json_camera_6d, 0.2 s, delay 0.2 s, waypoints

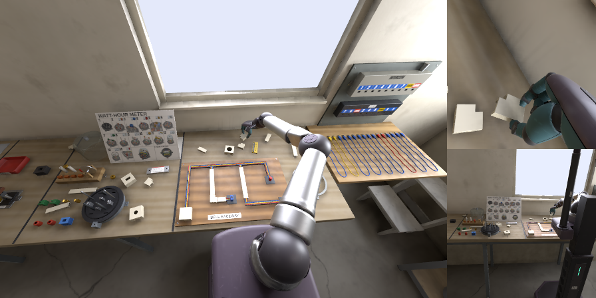R 148 -93 1077, -1 62 78, -59 -63 50, 10, tips 16 30 124, 15 66 125, 7 44 69, -10 40 61, -21 39 55. Base. Head -4 51. Camera 1672, 0 -63 -77
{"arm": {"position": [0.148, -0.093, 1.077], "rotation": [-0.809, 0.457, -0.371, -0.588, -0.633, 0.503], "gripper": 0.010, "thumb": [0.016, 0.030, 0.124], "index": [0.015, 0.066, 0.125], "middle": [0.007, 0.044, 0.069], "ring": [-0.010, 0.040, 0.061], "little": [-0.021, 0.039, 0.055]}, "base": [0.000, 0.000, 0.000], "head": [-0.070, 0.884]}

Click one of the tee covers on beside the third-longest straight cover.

{"arm": {"position": [0.086, -0.060, 1.026], "rotation": [-0.298, 0.734, -0.610, -0.953, -0.263, 0.149], "gripper": 0.000, "thumb": [0.018, 0.050, 0.117], "index": [0.019, 0.045, 0.118], "middle": [0.007, 0.044, 0.065], "ring": [-0.010, 0.041, 0.057], "little": [-0.021, 0.040, 0.052]}, "base": [0.000, 0.000, 0.000], "head": [-0.070, 0.884]}
